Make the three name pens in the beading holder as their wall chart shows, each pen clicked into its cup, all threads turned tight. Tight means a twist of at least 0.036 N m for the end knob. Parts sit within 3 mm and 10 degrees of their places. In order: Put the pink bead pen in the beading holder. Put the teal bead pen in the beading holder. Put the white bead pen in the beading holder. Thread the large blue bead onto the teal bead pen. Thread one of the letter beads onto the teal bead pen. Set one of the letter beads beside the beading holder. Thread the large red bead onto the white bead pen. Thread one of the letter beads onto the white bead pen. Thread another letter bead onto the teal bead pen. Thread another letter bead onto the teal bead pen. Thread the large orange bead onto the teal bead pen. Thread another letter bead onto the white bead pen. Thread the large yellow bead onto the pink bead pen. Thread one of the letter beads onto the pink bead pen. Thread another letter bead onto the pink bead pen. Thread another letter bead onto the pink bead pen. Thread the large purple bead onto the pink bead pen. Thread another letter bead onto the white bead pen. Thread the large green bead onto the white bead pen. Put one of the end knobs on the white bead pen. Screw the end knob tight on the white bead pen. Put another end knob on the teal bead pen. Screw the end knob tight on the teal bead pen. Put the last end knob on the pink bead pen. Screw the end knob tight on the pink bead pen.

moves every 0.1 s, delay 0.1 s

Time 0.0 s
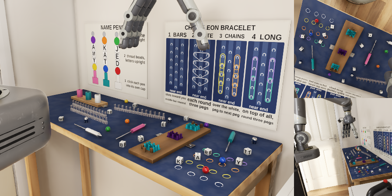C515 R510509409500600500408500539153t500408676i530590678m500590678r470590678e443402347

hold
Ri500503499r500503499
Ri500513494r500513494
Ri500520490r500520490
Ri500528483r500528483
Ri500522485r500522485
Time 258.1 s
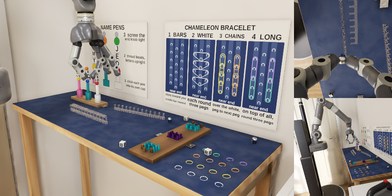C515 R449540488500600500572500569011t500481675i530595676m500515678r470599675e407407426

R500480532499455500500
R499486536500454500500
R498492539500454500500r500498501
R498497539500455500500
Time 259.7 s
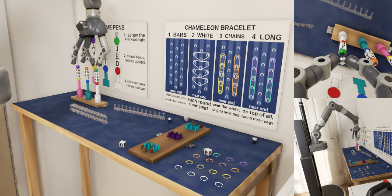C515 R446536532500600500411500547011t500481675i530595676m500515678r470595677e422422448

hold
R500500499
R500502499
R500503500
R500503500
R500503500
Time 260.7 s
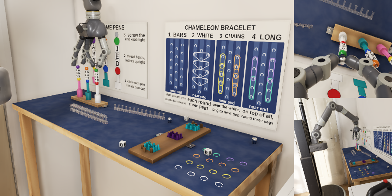C515 R446538532500600500412500547011t500481675i530595676m500515678r470595677e422422448

R500500499
hold
R500500499500502500500t500506498i500501500m500491496r500501499
R500500500500513500500t500508497m500487495
R500500500499526500500
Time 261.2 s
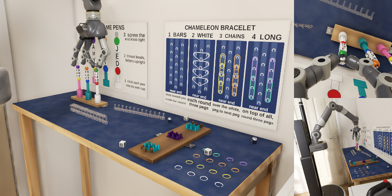C515 R446538532500600500412500548011t500481675i530595676m500515678r470594677e422422448

R500500500500539500500t500508497i500499500
R501500499500548500500r500499500
R501500499500551500500
R500500500500552500500m500487495
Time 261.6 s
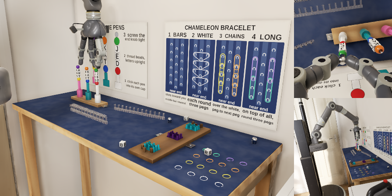C515 R446538532500600500451500587010t500481675i530595676m500514678r470595676e419422450

R500499499500552500500
R500500499500552500500
R500500499500552500500
R500500499500551500500
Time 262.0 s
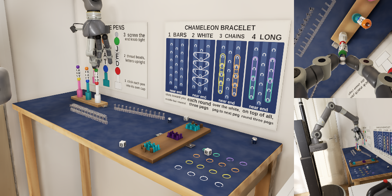C515 R447538532500600500529500596010t500481675i530595676m500514678r470594676e413421452

R500500499500551500500
R500500499500552500500
R500500499500553500500
R500500500500553500500
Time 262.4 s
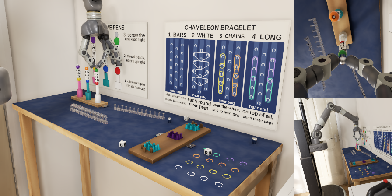C515 R447538532500600500589500545010t500481675i530595676m500514678r470594676e408421454

R500500500500554500500
R500499499500554500500
R499500499500554500500
R500500500500554500500
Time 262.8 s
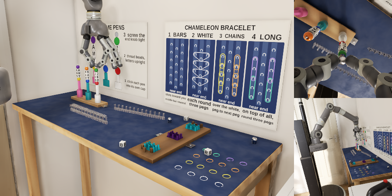C515 R447538532500600500593500465010t500481675i530595676m500514678r470594676e402422457

R500500500500553500500
R500500500500553499500
R499499499500554499500
R499500500500555500500
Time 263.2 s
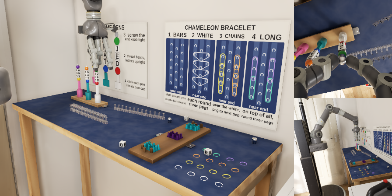C515 R447538532500600500537500407010t500481675i530595676m500514677r470594676e395424460

R500500500500554500500
R500500500500554500500
R500500500500548500500
R500500499500538500500
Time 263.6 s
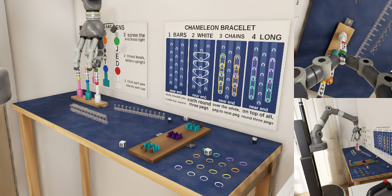C515 R446538532500600500455500411010t500481675i530595676m500514677r470594676e387427464

R500499499500525500500
R500499499499511500500
hold
hold
